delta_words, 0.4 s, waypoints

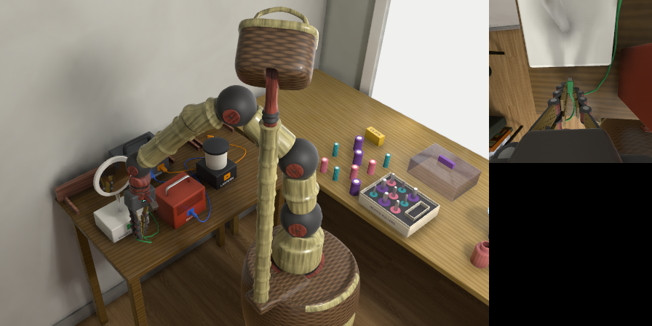R -329 1381 1250, -8 99 -9, 73 12 67, 12. Base. Camera 2221, 1 65 76, 100 -2 0

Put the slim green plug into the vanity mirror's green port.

R left 11 down 1 away 11 tipaway 0 close 6 B500500500
